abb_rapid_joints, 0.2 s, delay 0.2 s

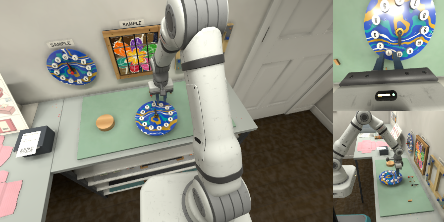R joints -12 34 111 0 35 5, 547 103 104, 0 0 -100, -11 99 0, 25. Torso joints 525. Base. Head -7 53. Camera -2 141 747, 59 -7 -80, -12 -99 0
MoveAbsJ [-11.8,33.6,111.0,0.3,35.4,5.4], vmax, fine, tool0;
g_MoveTo 24.7;
Set_torso [524.8];
Set_base [0.0,0.0,0.0];
Set_head [-6.8,53.3];

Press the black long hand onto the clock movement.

MoveAbsJ [-5.3,41.9,94.3,0.1,43.6,-1.0], vmax, fine, tool0;
Set_head [-6.7,53.2];
